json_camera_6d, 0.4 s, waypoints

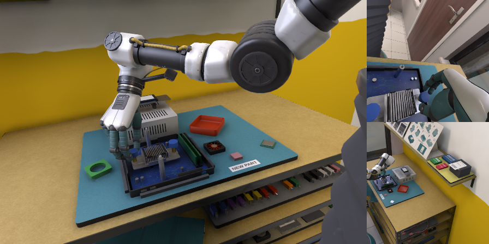R -127 70 554, 7 90 42, -35 42 -84, 28, tips 16 25 125, 24 68 126, 6 68 125, -10 42 57, -22 41 52. Base. Camera 356, -7 -90 -42
{"arm": {"position": [-0.127, 0.070, 0.554], "rotation": [0.935, 0.089, -0.342, -0.347, 0.420, -0.838], "gripper": 0.028, "thumb": [0.016, 0.025, 0.125], "index": [0.024, 0.068, 0.126], "middle": [0.006, 0.068, 0.125], "ring": [-0.010, 0.042, 0.057], "little": [-0.022, 0.041, 0.052]}, "base": [0.000, 0.000, 0.000]}

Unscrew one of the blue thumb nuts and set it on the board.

{"arm": {"position": [-0.126, 0.070, 0.553], "rotation": [0.365, 0.369, -0.855, -0.928, 0.218, -0.302], "gripper": 0.029, "thumb": [0.015, 0.025, 0.125], "index": [0.024, 0.070, 0.125], "middle": [0.006, 0.068, 0.125], "ring": [-0.010, 0.041, 0.064], "little": [-0.021, 0.040, 0.057]}, "base": [0.000, 0.000, 0.000]}
